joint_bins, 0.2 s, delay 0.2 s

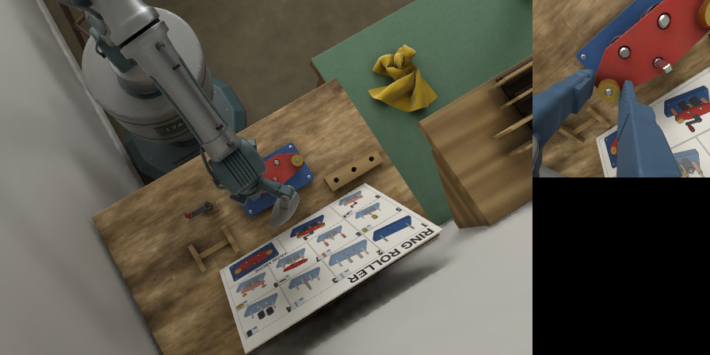R joints -7 11 111 2 54 61, 503 68 95, 7 4 -100, 81 58 8, 34. Torso joints 39. Camera 633 26 1033, -15 9 -98, 52 85 0

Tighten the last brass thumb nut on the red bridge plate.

129 129 126 132 136 38 98 128
